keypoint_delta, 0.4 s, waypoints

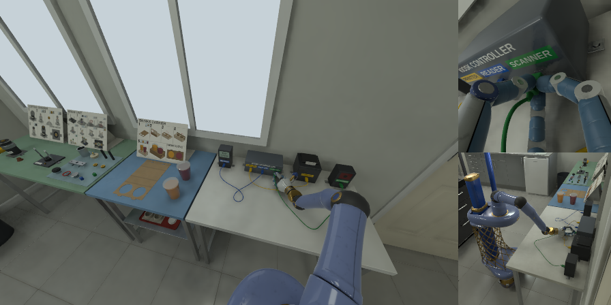R 307 733 699, -23 19 95, 43 90 -7, 5, tips 0 -7 145, 7 7 143, -10 10 145. Base. Camera 780, 0 62 79, 100 0 0

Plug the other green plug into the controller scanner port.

R500506506503496501496489502t500515491i493497496m516483487 B500500500
